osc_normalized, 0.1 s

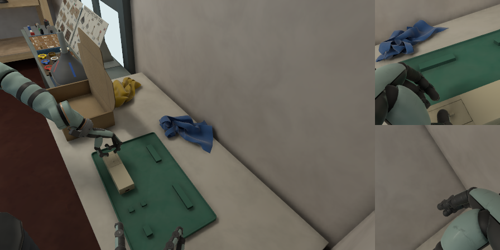R 456 -60 290, 33 93 -15, 94 -33 -1, 81, tips 13 -10 103, 18 89 104, 3 90 105. L 381 346 55, 16 -48 -86, -92 -39 5, 8, tips 14 -25 90, 15 -54 91, 6 -36 62. Base. Camera 440 -245 678, 25 72 -64, 96 -27 7

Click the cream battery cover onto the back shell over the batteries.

[0.000, 0.000, 0.000, 0.000, 0.000, 0.000, -1.00, 0.000, 0.000, 0.000, 0.000, 0.000, 0.000, 0.000, 0.000, 0.000, -0.002, 0.007, 0.051, 0.000, 0.000, 0.000, 0.62, -0.003, 0.031, 0.003, -0.002, -0.029, 0.000, 0.000, 0.000, 0.000, 0.000, 0.000, 0.000]
